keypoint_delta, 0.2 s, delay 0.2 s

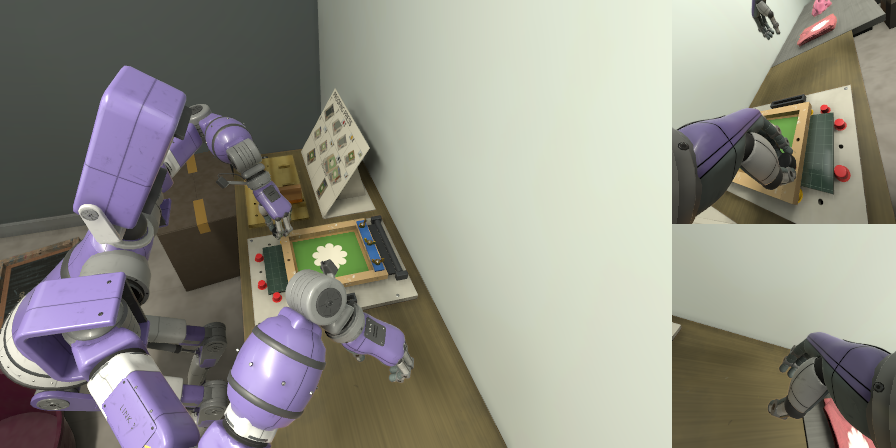R 75 632 283, 0 100 0, 98 0 -19, 46, tips 15 17 125, 21 77 126, 4 77 126, -13 77 122. L -165 716 685, -1 100 1, -76 -1 65, 18, tips 15 -29 124, 24 -61 126, 6 -62 125, -10 -43 56. Base. Camera 822, 0 71 71, 100 0 0

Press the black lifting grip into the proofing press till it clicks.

R500499500495500501504500499t500499500i500499500m500500500r500499500 L531515447515500491489499507t503480493i498512496m500508496r500500500 B500500500
